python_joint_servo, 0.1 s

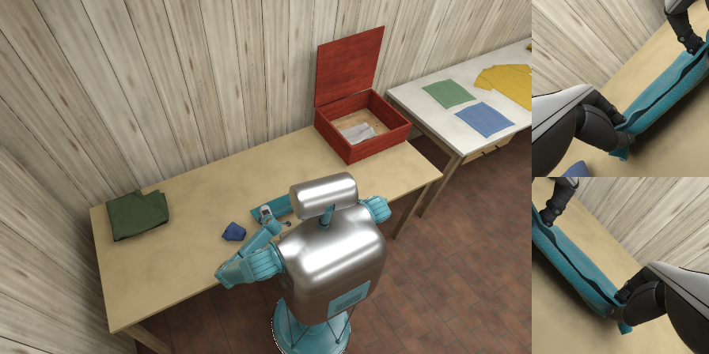R joints 28 37 -60 127 -8 -77 62, 431 -116 856, 25 3 -97, 96 12 25, 4, tips 16 35 126, 20 53 126, 5 53 126. L joints 31 27 -65 123 -12 -83 63, 430 64 858, 25 -3 -97, -96 11 -25, 4, tips 16 -32 125, 20 -51 126, 4 -52 125. Torso joints 319. Base. Camera -377 398 2299, 57 -25 -78, -44 -90 -4
right.servo_j([0.489, 0.641, -1.046, 2.210, -0.135, -1.338, 1.090])
right.gripper.move(0.004)
right.move_thumb(0.016, 0.035, 0.126)
right.move_index(0.020, 0.053, 0.126)
right.move_middle(0.005, 0.053, 0.126)
left.servo_j([0.546, 0.474, -1.131, 2.140, -0.203, -1.445, 1.107])
left.gripper.move(0.004)
left.move_thumb(0.016, -0.032, 0.125)
left.move_index(0.020, -0.051, 0.126)
left.move_middle(0.004, -0.052, 0.125)
torso.move(0.319)
base.move(0.000, 0.000, 0.000)

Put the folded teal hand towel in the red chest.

right.servo_j([0.541, 0.635, -1.019, 2.236, -0.060, -1.390, 1.055])
right.gripper.move(0.000)
right.move_thumb(0.017, 0.059, 0.117)
right.move_index(0.020, 0.039, 0.120)
right.move_middle(0.005, 0.045, 0.122)
left.servo_j([0.590, 0.464, -1.096, 2.165, -0.133, -1.493, 1.064])
left.gripper.move(0.000)
left.move_thumb(0.018, -0.056, 0.117)
left.move_index(0.019, -0.036, 0.120)
left.move_middle(0.005, -0.046, 0.123)
